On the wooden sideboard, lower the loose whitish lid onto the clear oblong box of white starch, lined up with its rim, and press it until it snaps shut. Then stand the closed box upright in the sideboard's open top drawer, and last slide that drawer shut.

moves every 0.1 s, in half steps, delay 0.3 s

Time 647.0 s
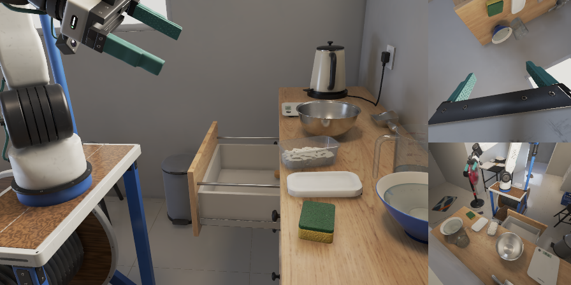C522 R482518377586551502513474596110

hold
R504504504497496503500
R509510510491492508500
R519524521484484515500
R530536532476474522500
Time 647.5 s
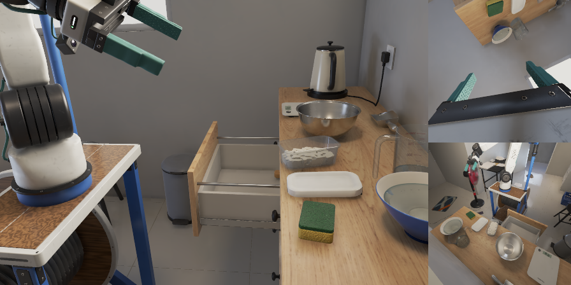C522 R482518377586552502513474596110

R538546541469466526500
R543554547463458528500
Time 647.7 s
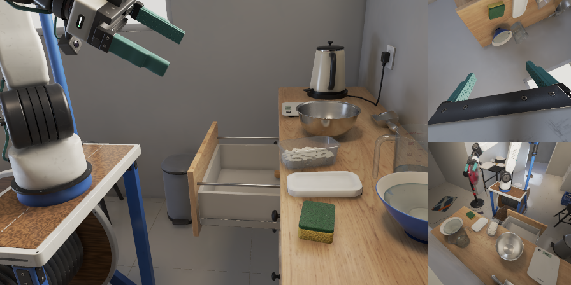C522 R484519378583555504510479597110

R548556549459454527500
R548556549457450524500
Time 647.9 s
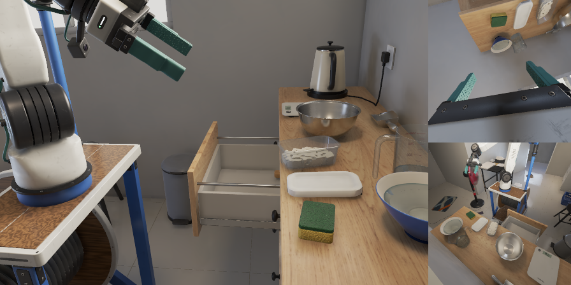C522 R487524382577563507500490599110

R546552547455446522500
R545552546454446521500
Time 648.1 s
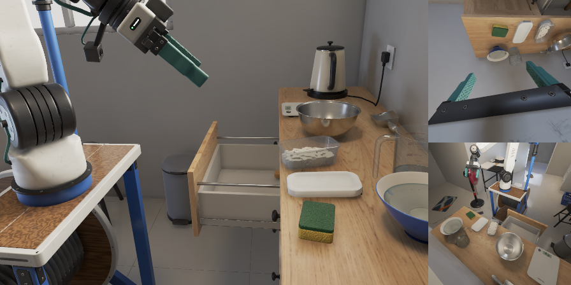C522 R493530388568572509483504599110

R546552544455444517500
R548550546457444515500
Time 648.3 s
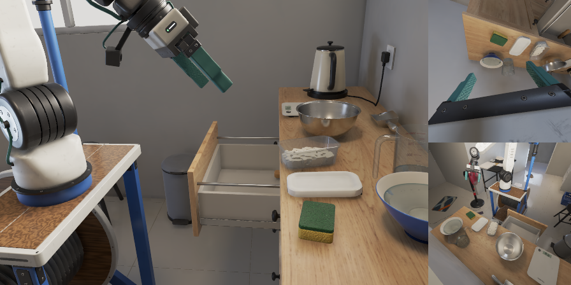C522 R498536393560580508463518591110

R548552546458442517500
R549550544457442515500
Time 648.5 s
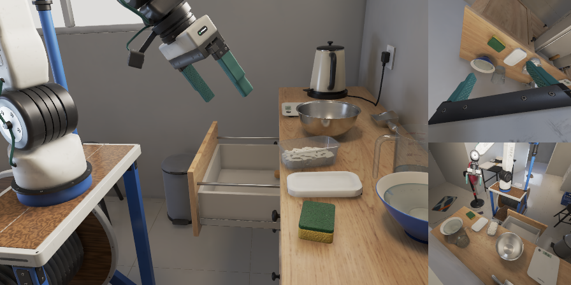C522 R503542398552585505443530577110

R549550542458442514500
R549548544461440511500
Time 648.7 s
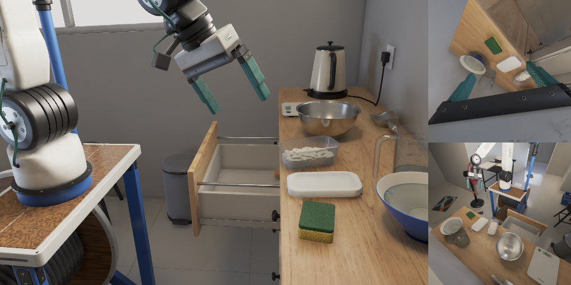C522 R508548403546589502426537557110

R551548543461438508500
R549546542463436504500
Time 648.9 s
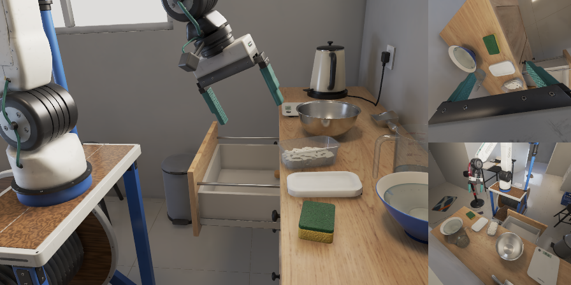C522 R514554408541591496414540532110

R549544542465436500500
R549544542466436499500
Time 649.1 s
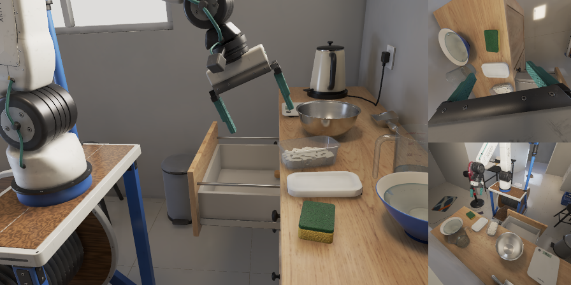C522 R520559413538592492408538505110

R551544543467434500500
R549542544467434500500
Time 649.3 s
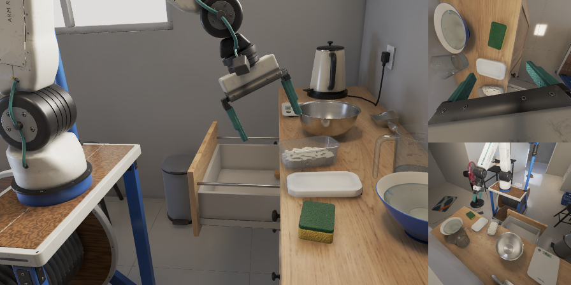C522 R525564417539591488410536476110

R548542543467436500500
R546542542470436500500
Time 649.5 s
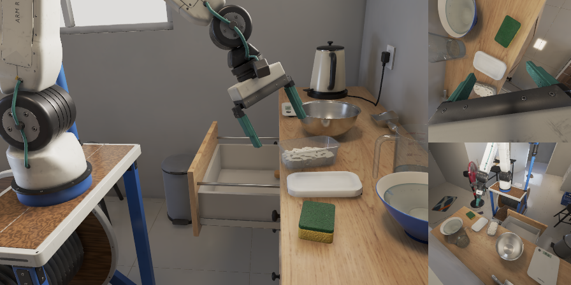C522 R531569422543589486419531450110

R545540540473440500500
R542536537475448499500
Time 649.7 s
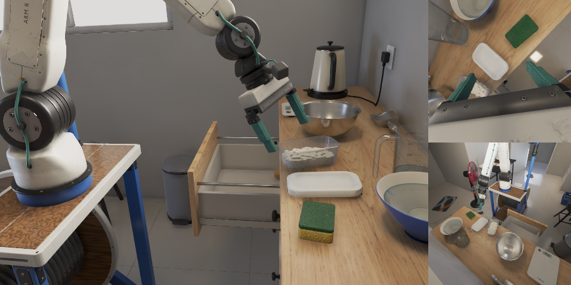C522 R536574427546588486435523427110

R531528531480458499500
R519518518486472499500
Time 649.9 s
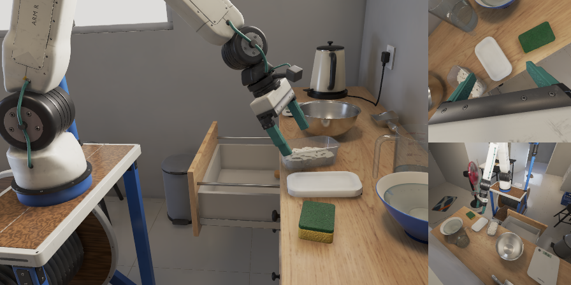C522 R542579432549587488455513412110

R510508507493484498500
R504504504
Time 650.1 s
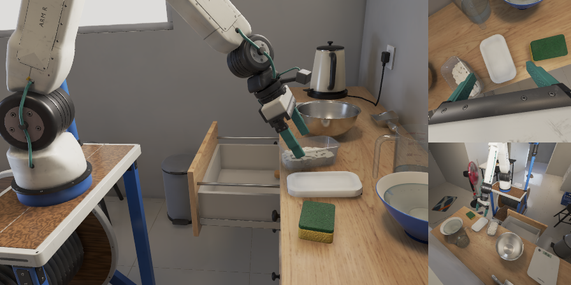C522 R547583437551585490476503403110

R500500500500500500500
hold
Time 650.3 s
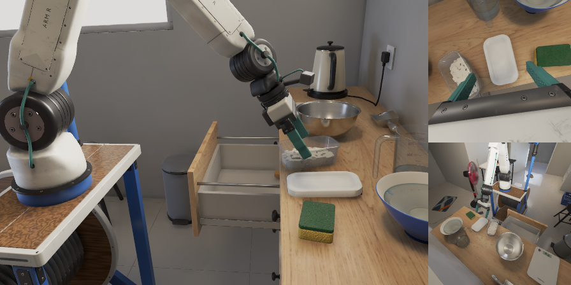C522 R548585438552585491483500402110

hold
hold
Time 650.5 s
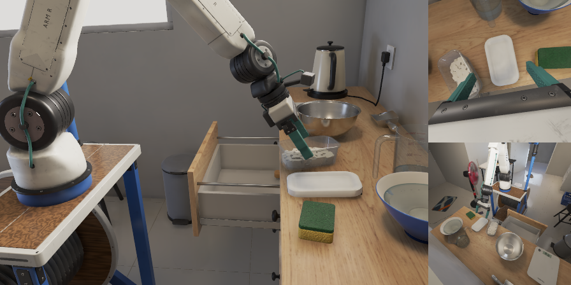C522 R548585438553585491483500401110

hold
R510520496
R521542494
R530556491
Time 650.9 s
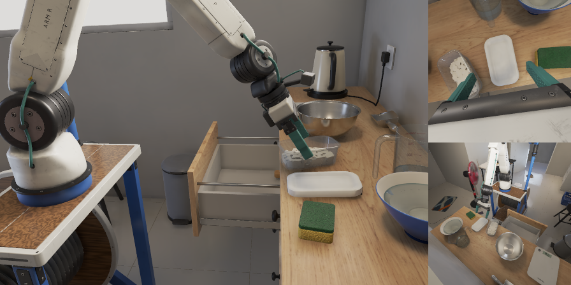C522 R548585438552585491483500402110

R533558491500498500500
R530556491
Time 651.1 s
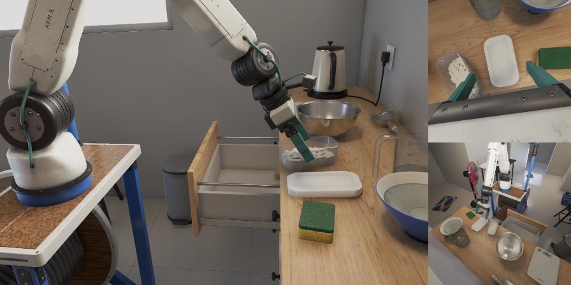C522 R550588437552585491483500402110

R523548492
R514540495
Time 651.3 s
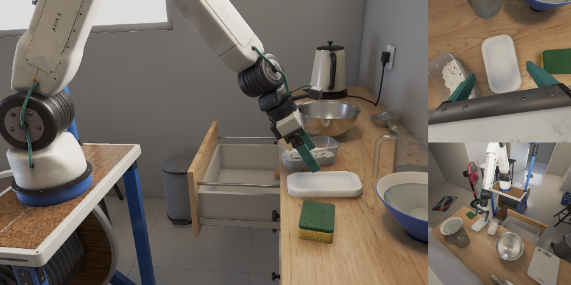C522 R553594436552585491483500401110

R511534498
R507532499
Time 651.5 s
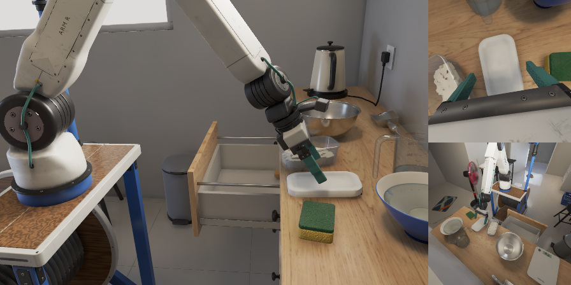C522 R556600435552585491483500401110

R503528500
R503514500
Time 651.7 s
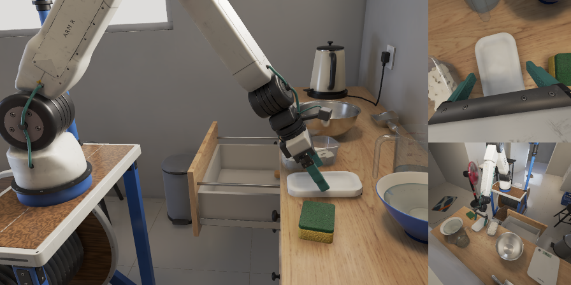C522 R558605435552585491483500401110

hold
R500500500
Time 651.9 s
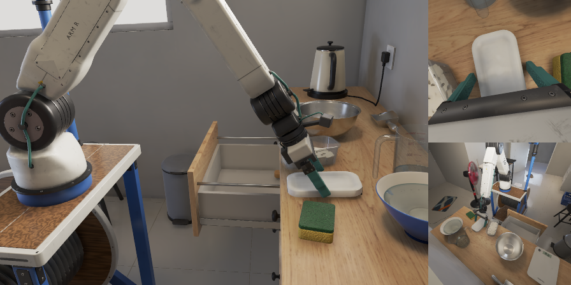C522 R558608435552585491483500401110

R499500501500500500474
hold
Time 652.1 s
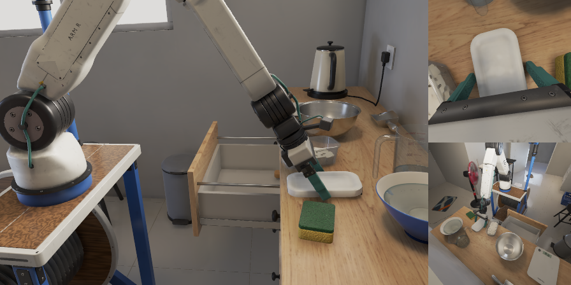C522 R559610435552585491483500401110

R500500500
hold
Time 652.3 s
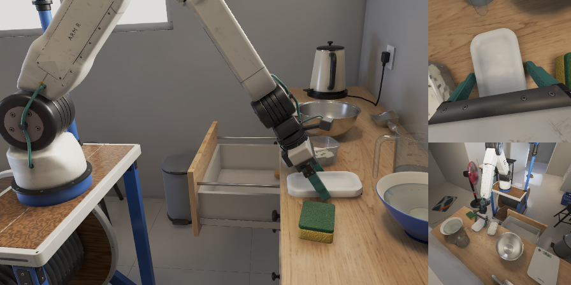C522 R559610435552585491483500401110

hold
hold
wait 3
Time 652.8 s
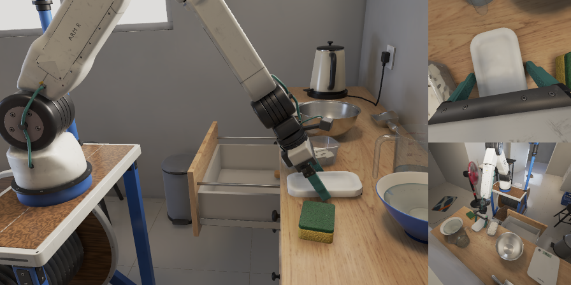C522 R559610435552585491483500401110

hold
hold
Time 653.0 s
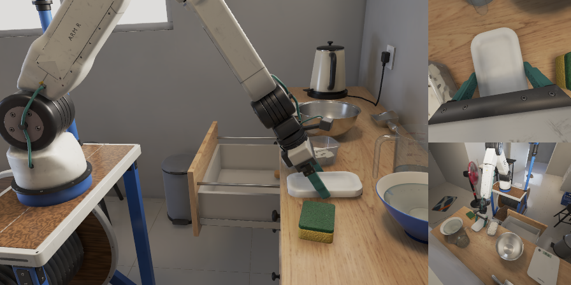C522 R559610435552585491483500401097

hold
R500488500
R499476501
R500468506
R501462510499498501500
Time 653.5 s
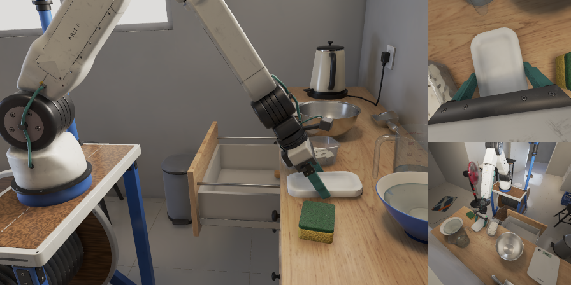C522 R559610435552585491483500401097

R499454520496494501500
R500450530494488503500
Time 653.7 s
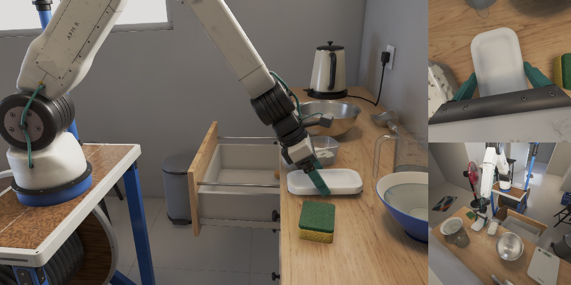C522 R559607435552585491483500401097

R501444545493484504500
R500442562491482508500
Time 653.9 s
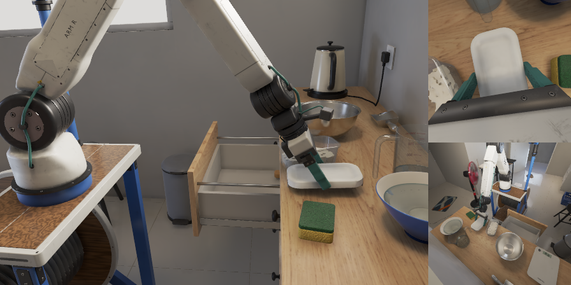C522 R559603436552585491484499401097

R501460584494478511500
R503484598495476513500
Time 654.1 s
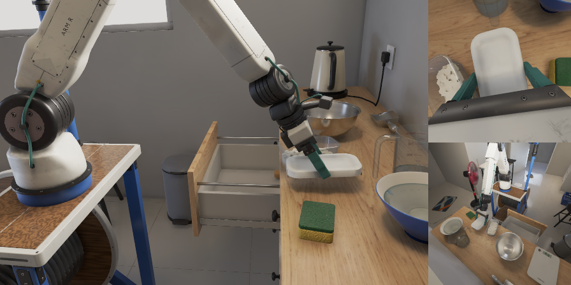C522 R559597439552585491488497401097

R503496595494478511500
R502498582494482508500
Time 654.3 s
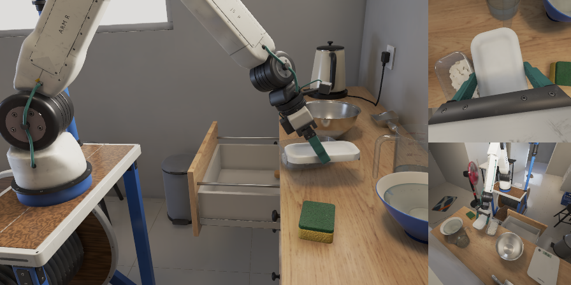C522 R559591446550586492495493400097

R502498564497486506500
R500500544497490503500
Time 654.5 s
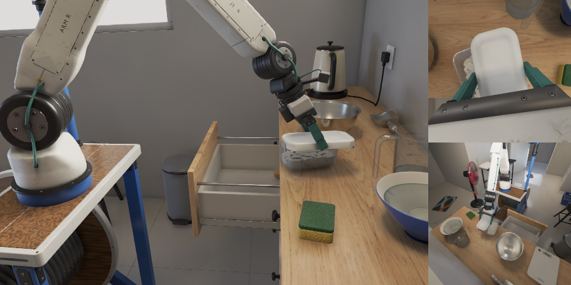C522 R559589457546588494505491400097

R499500523
hold
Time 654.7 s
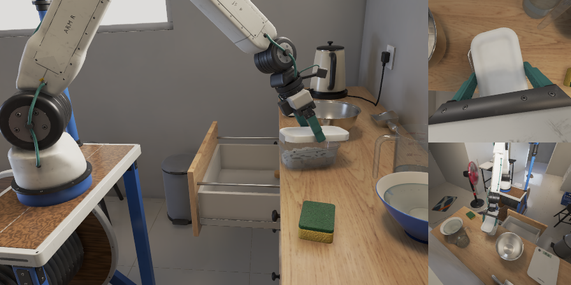C522 R559588466544590495512489401097

R500498500
hold
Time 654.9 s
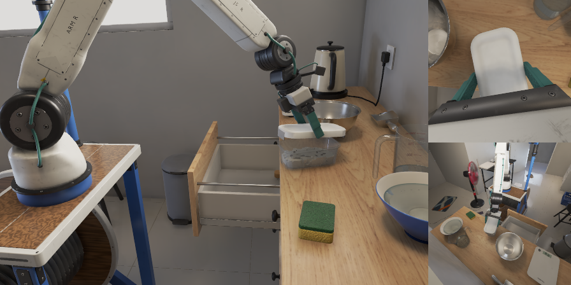C522 R559588471543590496516488402097

hold
hold
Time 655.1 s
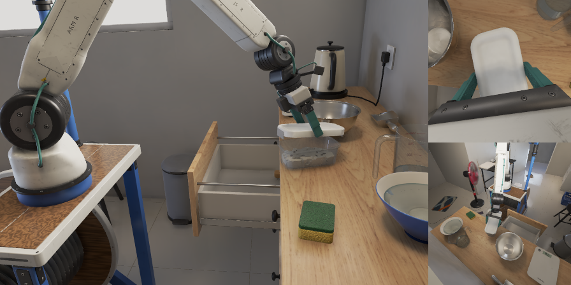C522 R559589472543590496517488402097

R501514501
R501528501
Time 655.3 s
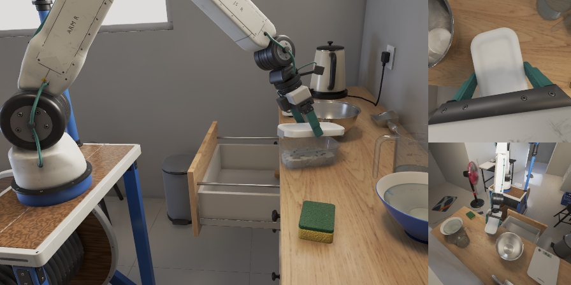C522 R559588472543590496516488402097

R501530501
R500524500
R497516497
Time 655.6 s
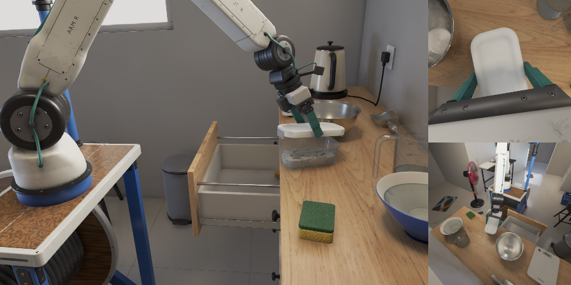C522 R560590472543590496516488402097

R496506496
R493500493
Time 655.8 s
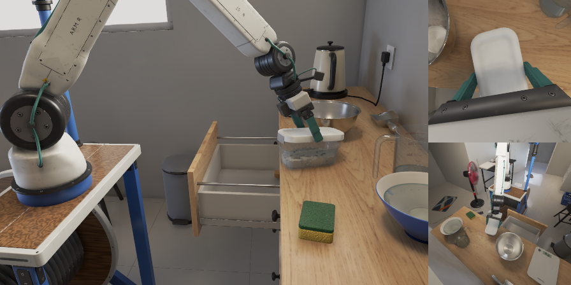C522 R560593473543590496516488402097

R491500487
R489500485501500499500
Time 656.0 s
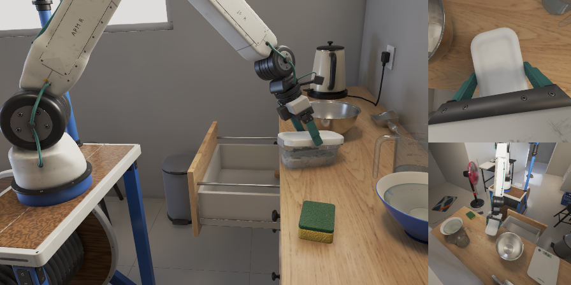C522 R560595472543590496516488402097

R491500487504500499500
R493502493509500498500
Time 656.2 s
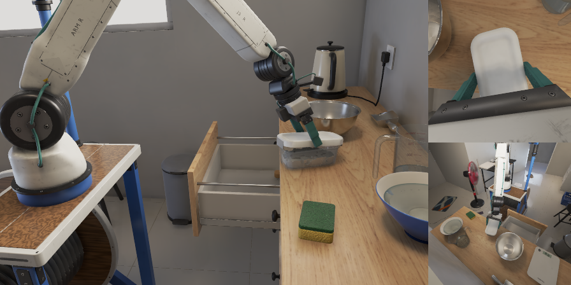C522 R559595472543590496516488402097

R496506496513500496500
R497506500514500495500
